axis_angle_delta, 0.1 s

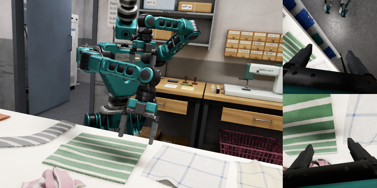R 654 -217 84, 18 -26 -95, 67 73 -7, 94. L 344 -44 271, 0 0 -100, 0 100 0, 94. Camera 1317 -586 415, -85 48 -23, 47 88 9

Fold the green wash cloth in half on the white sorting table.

right position: -0.2 0.0 -0.8; gripper: 7.6
left position: 0.0 0.0 0.0
